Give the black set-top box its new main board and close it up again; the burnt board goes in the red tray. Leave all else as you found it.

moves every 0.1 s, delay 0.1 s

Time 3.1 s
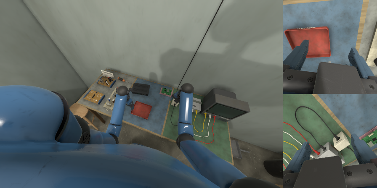C555 R574676346501600506439496579094e563641267 L472683344504600504419501558094e455649268

hold
L500500502503504501500
L500501504508511503500
L501501507513518505500
L501501509518524506500
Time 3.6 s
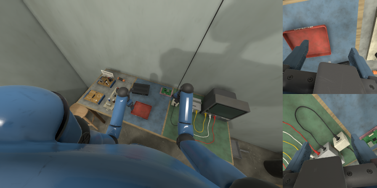C555 R574676346501600506439496579094e563640267 L472683346501599514429490570094e455650263

L501501510521528507500
L502502511522530508500
L503501511522530508500
L504500511521529507500
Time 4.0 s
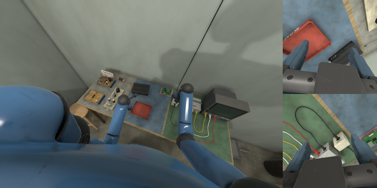C555 R574676346501600506439496579094e563641267 L473684351503589545468458585094e451649249

L504500509519525506500
L503500507516520505500
L502500504510513503500
hold
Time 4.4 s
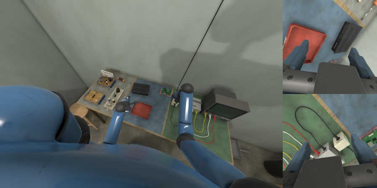C555 R574676346501600506439496579094e563641267 L474684354512578561497439579094e449648241

L500500500501501500500
hold
hold
B502501501
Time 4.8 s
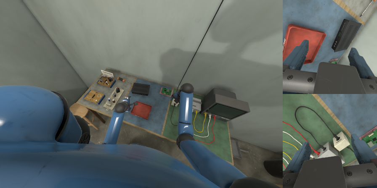C555 R574676346501600506439496579094e563641267 L474684354514577563499437578094e449648240

B507505502
B513510504
B520514506
L499502504499500500500 B526518508
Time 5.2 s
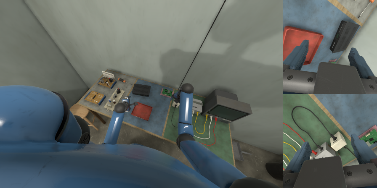C555 R574675347501600506439495579094e562641268 L474683355513577563499437577094e449648241

L499502504 B530521509
B532523510
B534524511
B534524511
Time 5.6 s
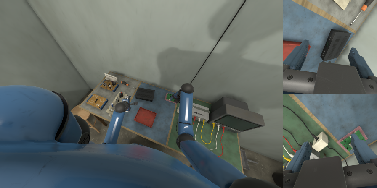C556 R574676346501600506439496579094e563640264 L474684354513577562499437578094e450648238

B533524511
B531522510
B528520509
B523517507
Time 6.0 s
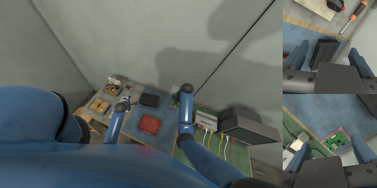C556 R575676346501600506439496579094e563640266 L474684354513577562499438578094e450648239

B518513505
B512508504
hold
hold
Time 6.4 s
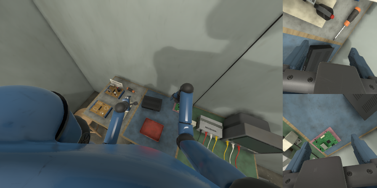C556 R575676345501600506439496579094e563640265 L474684354514577562499438578094e450648239

hold
hold
hold
hold
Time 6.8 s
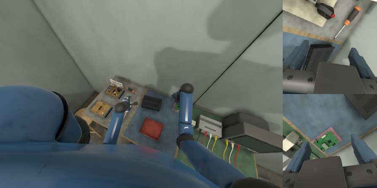C555 R574675346501600506439496579094e562641268 L474683355513577562499437578094e449648241

hold
hold
hold
hold
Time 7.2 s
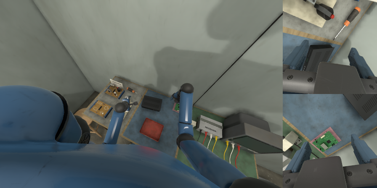C555 R574676346501600506439496579094e563640266 L474684354513577562499437578094e450648240

R497502500499508501478 L506500501500508502478
R492504502498518502500 L512502504499516503500
R488506503498526502500 L517504506498523505500
R487507504497531503500 L522505507498529506500
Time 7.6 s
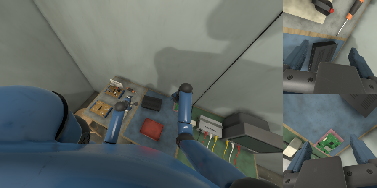C555 R572677347500600504454496589083e562640268 L478684355521578559514438578094e450648242

R486508503496535503500 L524505507498532507500
R484509503496537503500 L525504506498534507500
R484509503497537504500 L525505505498535507500
R484508503497537504500 L524505505498535508500
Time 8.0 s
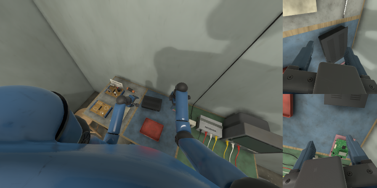C555 R564681348495600499514501599072e560639270 L490687359539584538561445558072e453650258

R484508504496537503500 L524505505498535508500
R483509504496537503500 L523505506497535507500
R484509504497538504500 L522505506497534507500
R484509504497538504500 L521504505498534508500
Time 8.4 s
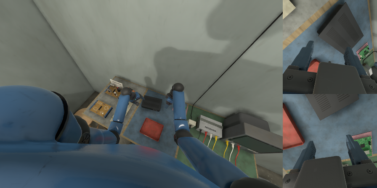C555 R557685350489599498566508575072e559638272 L500690361543590513588456519072e458648277

R484508504497537504500 L519504504498532507500
R484508504497537504500 L517503504498528506500
R484509504496537504500 L513502503499521505500
R484508504496537504500 L508501503499515503500
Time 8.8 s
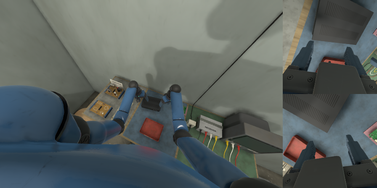C555 R551689351484599501593515534072e558638272 L507691363536593495592464484072e462644289

R485507504497534503500 L504501501500508501500
R487507503497530503500 L501500500
R490505502498524502500
R493503502499517501500
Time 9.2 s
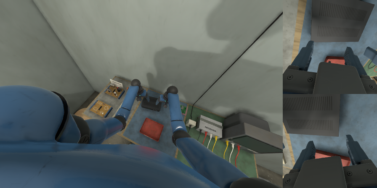C555 R544692353480598505596520481072e556639271 L509691363533594491590465474072e465643293

R496501501499509501500
hold
hold
R502509507 L500509506499500498500
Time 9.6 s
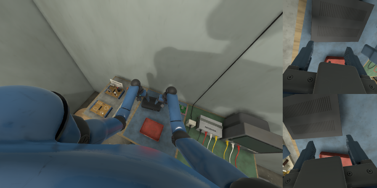C555 R543693353480598505594521473072e556639270 L509691364533594491590465474072e465643293

R503518513 L501518512498500494500
R503521515 L501524517497500492500
R503522516501500500500 L501528518497500491500
R502522513 L501526515498500493500
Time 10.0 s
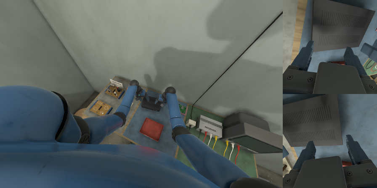C555 R544701359480598505594521473072e556636275 L509700369542590487587456476072e464640298

R501520510 L502522509499500495500
R501518506 L502518504
R499515503 L502515500
R496509501 L504509498
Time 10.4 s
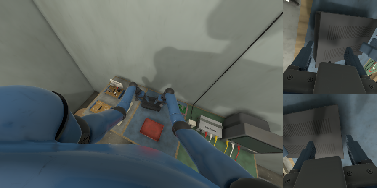C555 R545710363480598506594521474072e557632282 L510710373548587486583450476072e465636306

R494502502 L506503498
R494500501 L506500498
R494499502 L506500498
R494499502 L506500498
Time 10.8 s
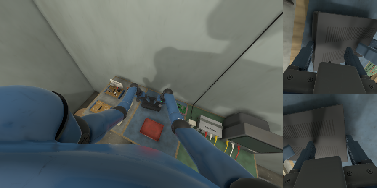C555 R543711364480598506594521474073e556630284 L512712372547587486584451476072e466635307

R492499502 L508500497
R490499503 L509499497
R489499504 L511499496
R488499504 L512499496
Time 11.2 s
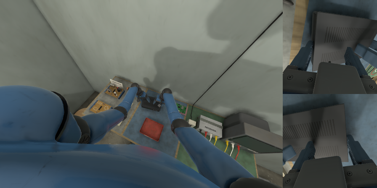C555 R542711364483598505595518473075e555629285 L513712372545589487585454476075e466636306

R487498504501500503507 L513499495
R487498504
L512499495499501495507
hold
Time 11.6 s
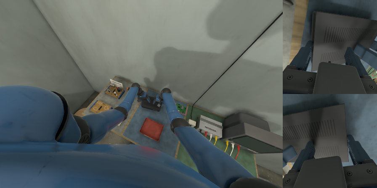C555 R542712364484599505595516473076e554629285 L513712372543589488586455476075e467636306

hold
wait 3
R490498503 L505499498
R493498502 L498499500
R497498501 L496499500500500498500
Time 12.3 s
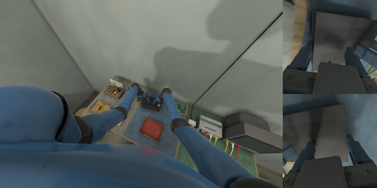C555 R541711364483598505595518473074e554629285 L512712373545589487585454476074e466636306

R501498500 L495499500501500504500
R504498499501500501510 L497498500503500511500
R506498498 L500497500505500516500
R506499497 L502497499505500516500
